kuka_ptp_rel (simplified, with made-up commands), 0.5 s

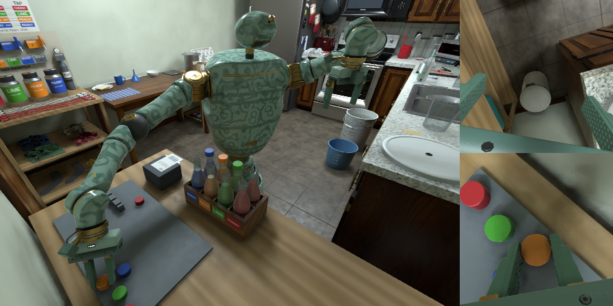R joints 77 58 -77 40 -100 59 -34, 606 -621 38, 46 -4 -88, -9 -100 0, 32. L joints 135 44 -97 106 163 -124 106, 427 199 348, 0 0 -100, 0 100 0, 110. Torso joints 295. Base. Camera 979 -406 615, -79 28 -55, 33 94 0

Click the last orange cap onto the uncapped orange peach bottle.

R: PTP_REL {A1 8.64, A2 15.16, A3 -3.17, A4 34.93, A5 -15.03, A6 9.40, A7 22.43}
R: GRIP(0.0)
L: PTP_REL {A1 -0.05, A2 -0.05, A3 -0.01, A4 -0.09, A5 -0.03, A6 -0.01, A7 -0.04}
